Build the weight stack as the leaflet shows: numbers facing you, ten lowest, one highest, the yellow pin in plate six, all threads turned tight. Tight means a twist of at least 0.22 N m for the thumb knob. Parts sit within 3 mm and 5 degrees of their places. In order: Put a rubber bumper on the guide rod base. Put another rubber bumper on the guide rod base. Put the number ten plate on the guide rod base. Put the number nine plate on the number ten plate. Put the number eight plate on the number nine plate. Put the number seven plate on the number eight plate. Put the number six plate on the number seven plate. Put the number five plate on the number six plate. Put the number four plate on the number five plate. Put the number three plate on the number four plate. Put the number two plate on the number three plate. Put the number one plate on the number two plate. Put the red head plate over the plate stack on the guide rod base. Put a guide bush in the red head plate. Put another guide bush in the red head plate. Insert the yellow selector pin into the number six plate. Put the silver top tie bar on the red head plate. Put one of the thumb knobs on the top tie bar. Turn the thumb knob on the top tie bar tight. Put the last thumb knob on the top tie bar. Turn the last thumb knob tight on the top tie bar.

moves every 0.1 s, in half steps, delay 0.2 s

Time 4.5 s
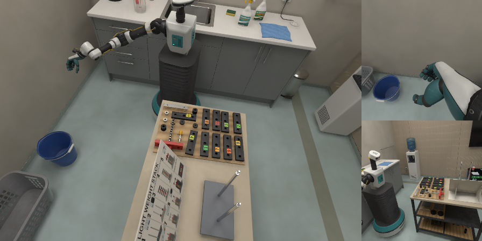C553 R306754550481585451407500536053t515513625i521582626m504580625r488581622l473583609e393727625

Rt500482498i502514498m502520499r503469451l506460460
Rt500489498i501510498r502485461l503477458
Rr501498481l501496471
Rl500503490
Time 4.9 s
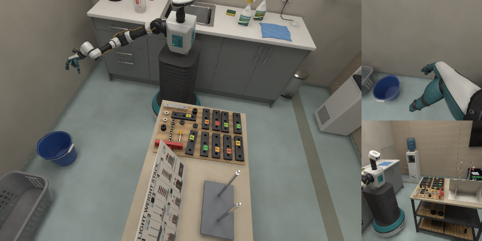C553 R306754550481585451407500536096t515490624i523602625m506603626r490540578l479538579e393727625

Rm500501500r500500498l500501497
R504488501l500500498
R503472503499500501500e504488493
R503452503e508474489
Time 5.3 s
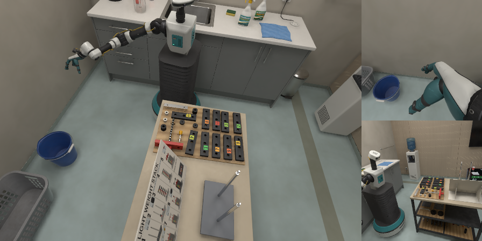C553 R306754550481585451407500536096t515488623i523606624m506606626r490540567l479539561e393727625

R503436503e510464484
R504446504e511468483
R504452501e511470480
R503456500e512468481
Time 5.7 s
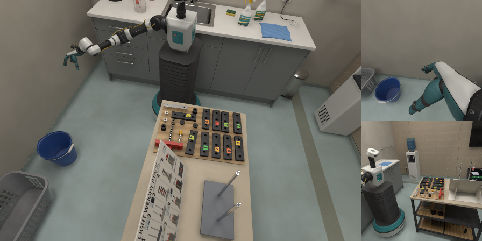C553 R306744550481584450406500535096t515488623i523606624m506606626r490540566l478539560e394721624

R503462500e512468481
R503470503e515470481
R503488503
hold
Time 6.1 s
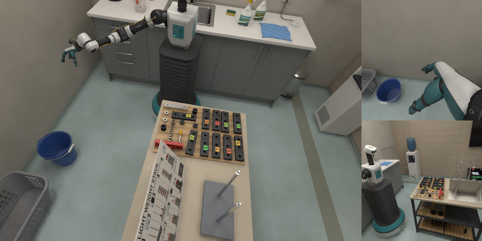C553 R306737549481584450406500535096t515488623i523606624m506606626r490540566l478539560e396715621

R503504500501500499500
hold
hold
hold
